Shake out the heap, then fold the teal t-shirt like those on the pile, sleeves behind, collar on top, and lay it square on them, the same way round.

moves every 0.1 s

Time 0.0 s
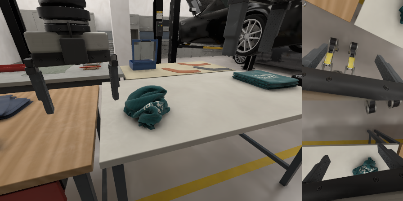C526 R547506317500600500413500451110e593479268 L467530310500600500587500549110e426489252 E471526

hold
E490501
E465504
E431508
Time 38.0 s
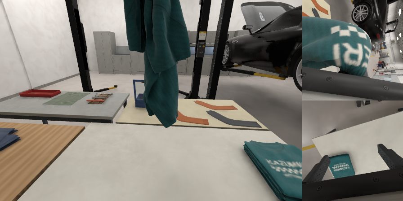C522 R593508270500600500401500514110e600480204 L502452351582530548550422463008e426490289 E508522

hold
hold
hold
hold
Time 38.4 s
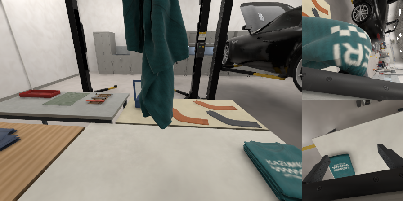C522 R593508270500600500401500514110e600480204 L502452351582530548551422463008e426490289 E508522

hold
hold
hold
hold
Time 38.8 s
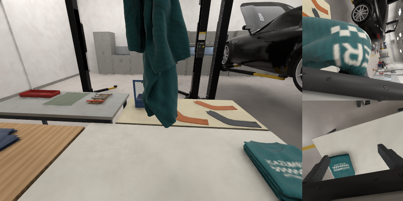C522 R593508270500600500401500514110e600480204 L502452351582530548551422463008e426490289 E508522

L500525500
L500552500e460528505
L499564501e458533503
L499563500e465532501
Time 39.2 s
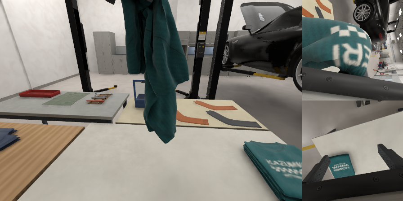C522 R593508270500600500401500514110e600480203 L502473351582530549550422463008e414499290 E508522

L501547499e476523500
L500500499
L500456499
L501439499
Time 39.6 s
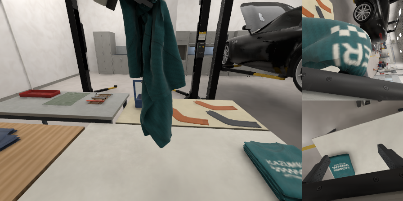C522 R593508270500600500401500514110e600480204 L502469351582530548550422463008e412501290 E508522

L501438500501500500500
L500457500
L500505500e495501498
L499545501e467523501
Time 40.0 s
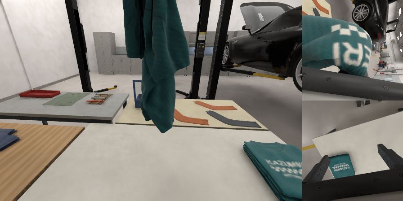C522 R593508270500600500401500514110e600480204 L502461351582530549551423462008e421494290 E508522

L497562502e462532503
L499562500e467532502
L501538498e481519500
L501489499e505495501
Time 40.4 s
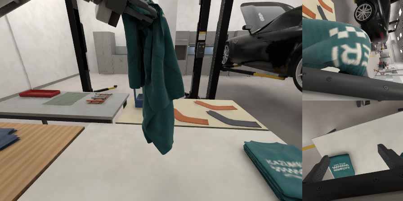C522 R593508270500600500401500514110e600480204 L502480351582530549551422463008e408505290 E508522

L500450499e524476500
L501438499e534468498
L501438500
L500466500
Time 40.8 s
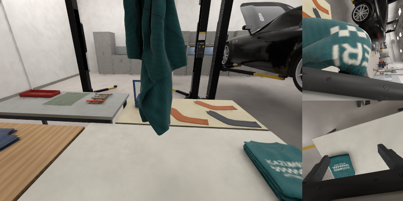C522 R593508270500600500401500514110e600480204 L502455351582530548550422462008e421493289 E508522

L500516500
L498551502
L497562502e462531502
L499561500e467528499
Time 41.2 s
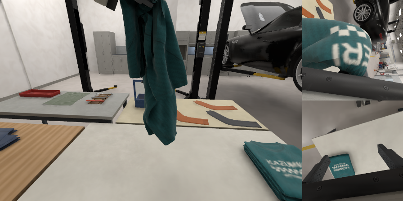C522 R593508270500600500401500514110e600480203 L502476351582530549551422462008e412501290 E508522

L501529498
L501479499
L501446499
L501438499
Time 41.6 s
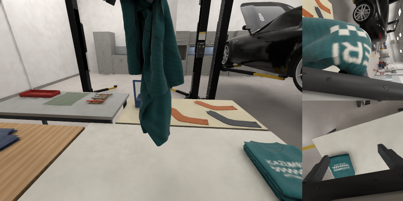C522 R593508270500600500401500514110e600480204 L502466351582530549550422462008e413500290 E508522

L500438500
L500456500
L500482499e513486494
Le500496497
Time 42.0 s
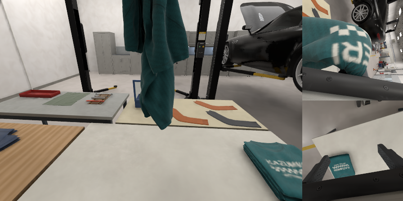C522 R593508270500600500401500514110e600480204 L502452351582530548551422462008e426490288 E508522

hold
hold
hold
hold
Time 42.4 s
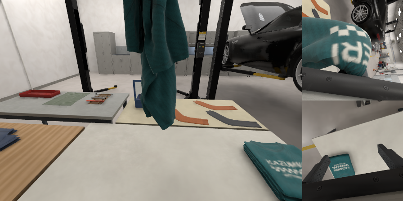C522 R593508270500600500401500514110e600480204 L502452351582530549551422462008e425490288 E508522

hold
hold
hold
E500498
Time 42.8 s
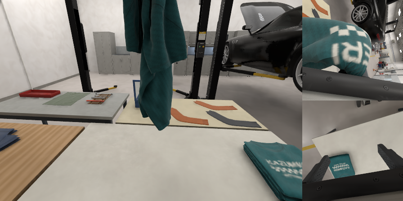C522 R593508270500600500401500514110e600480204 L502452351582530549551422462008e425490288 E508522

E500483
E500460
E500444
L500499500 E500447
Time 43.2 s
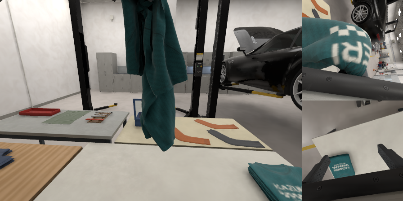C513 R593512270500600500401500514110e600485203 L502456350582530549551422462008e425494288 E508513

hold
hold
hold
hold
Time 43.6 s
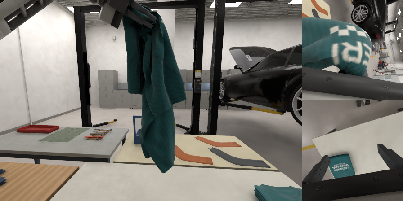C508 R593514270500600500401500514110e600487204 L502458351582530549551422462008e426496288 E508508

hold
hold
hold
hold
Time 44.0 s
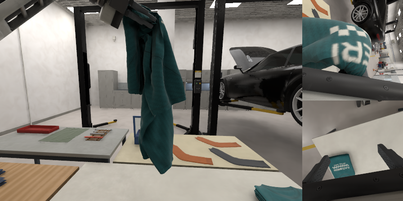C508 R593514270500600500401500514110e600487204 L502458351582530549551422462008e426496288 E508508

hold
hold
hold
hold
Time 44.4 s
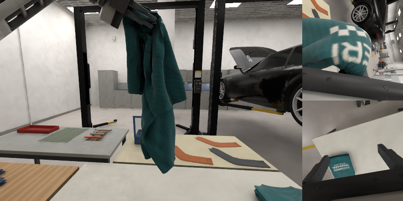C508 R593514270500600500401500514110e600487204 L502458351582530549551422462008e426496288 E508508

hold
hold
hold
hold
hold
